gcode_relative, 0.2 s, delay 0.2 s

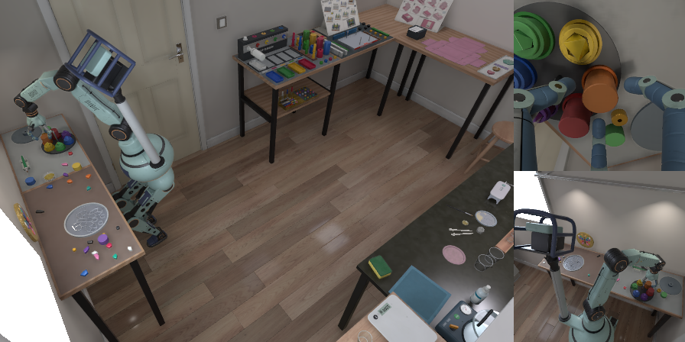R 340 -299 70, 0 -1 -100, 55 -84 0, 63, tips 0 -39 146, 35 20 146, -34 19 147. Base. Camera 294 1712 1411, -42 -56 -71, -80 59 1

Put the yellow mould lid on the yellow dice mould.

G91 G1 X6.5 Y35.9 Z5.3 A0.0 B0.0 C0.0 S63.3
